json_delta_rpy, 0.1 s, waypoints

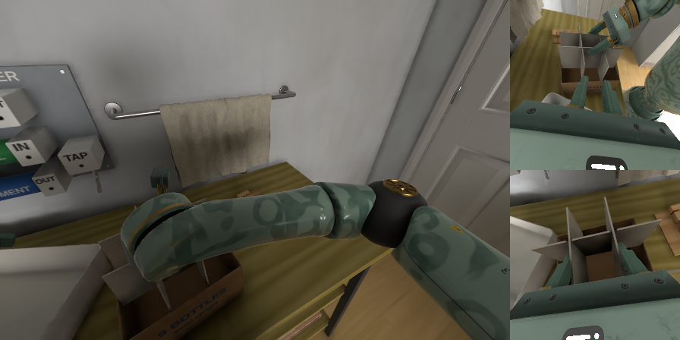R 477 192 180, 58 44 -68, 60 -80 -1, 75. L 377 376 255, 31 -81 -50, -93 -36 -1, 25. Base. Head 1 33. Camera 215 2 500, 84 2 -54, 2 -100 0

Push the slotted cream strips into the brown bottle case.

{"right": {"position": {"x": -2.0, "y": 0.0, "z": -6.0}, "rotation": {"roll": 0.0, "pitch": -0.2, "yaw": 0.0}, "grip": 0.65}, "left": {"position": {"x": -0.1, "y": -0.9, "z": 0.4}, "rotation": {"roll": 0.1, "pitch": 0.1, "yaw": 0.4}}, "base": {"forward": 0.3, "left": 0.4, "turn_left": 0.0}, "head": {"pan": -0.1, "tilt": 0.1}}
